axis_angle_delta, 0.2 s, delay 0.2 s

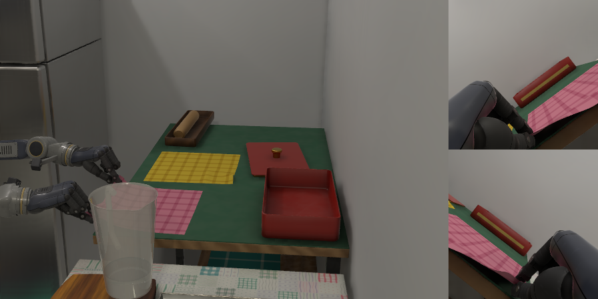R 578 -97 25, 70 17 -70, 68 17 72, 0, tips 15 41 126, 16 54 126, 6 45 63, -10 43 56, -22 42 51. L 579 115 26, 70 -15 -69, -68 14 -72, 0, tips 14 -41 125, 17 -51 125, 6 -45 63, -10 -43 56, -22 -42 51. Base. Camera 990 -1240 590, -9 94 -32, 100 9 0

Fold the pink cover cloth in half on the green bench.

right position: 0.0 0.0 0.0; thumb: 0.2 1.7 -0.6; index: 0.3 -1.7 -0.7; middle: 0.0 0.0 0.0; ring: 0.0 0.0 0.0; little: 0.1 -0.1 0.0
left position: 0.0 0.0 0.0; thumb: 0.2 -1.6 -0.5; index: 0.3 1.4 -0.5; middle: 0.0 0.1 0.0; ring: 0.0 0.0 0.0; little: 0.0 0.0 0.0
base: 0.0 0.0 0.0
